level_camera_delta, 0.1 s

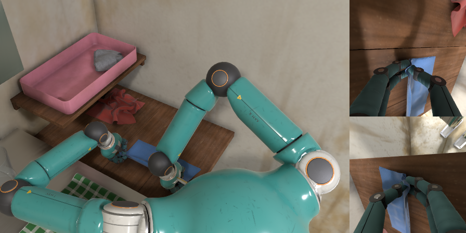R 28 997 733, 24 89 38, -47 45 -76, 0, tips 0 -9 145, 12 4 146, -12 4 147. L -179 997 857, 23 89 39, 46 -45 76, 0, tips 0 9 145, 12 -4 147, -12 -3 147. Base. Camera 1848, 1 68 73, 100 -2 0

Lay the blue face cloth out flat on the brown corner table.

R492505485500500500501t500516492i500489495m500487494 L491504486500500500500t500484492i500511494m500514493 B500500500
